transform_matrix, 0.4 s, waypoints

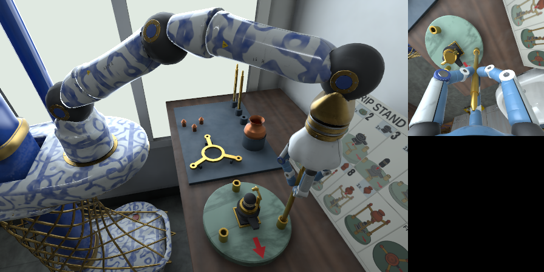R 557 -331 190, -1 3 -100, 48 -88 -3, 6, tips 0 -12 144, 9 5 143, -9 5 143. Base. Camera 311 -586 574, 14 75 -64, 98 -19 -1
matrix: 0.878 0.478 -0.012 0.557 0.478 -0.878 0.026 -0.331 0.002 -0.028 -1.000 0.190; gripper: 0.006; thumb: 0.000 -0.012 0.144; index: 0.009 0.005 0.143; middle: -0.009 0.005 0.143
base: 0.000 0.000 0.000

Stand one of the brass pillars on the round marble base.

matrix: 0.878 0.478 -0.012 0.557 0.478 -0.878 0.025 -0.331 0.002 -0.028 -1.000 0.167; gripper: 0.007; thumb: 0.000 0.006 0.133; index: -0.013 -0.008 0.126; middle: 0.012 -0.007 0.127
